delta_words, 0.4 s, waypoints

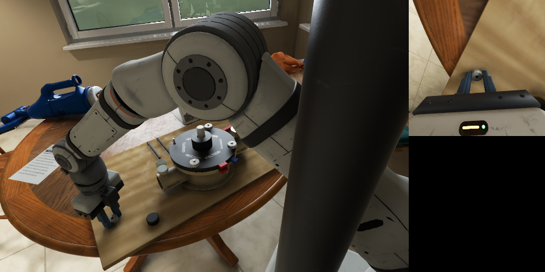R -291 501 380, 0 100 -1, 39 1 92, 26. Base. Camera 529, -6 57 82, 100 10 0

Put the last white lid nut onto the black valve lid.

R up 11 away 1 ccw 3 close 12 B500500500
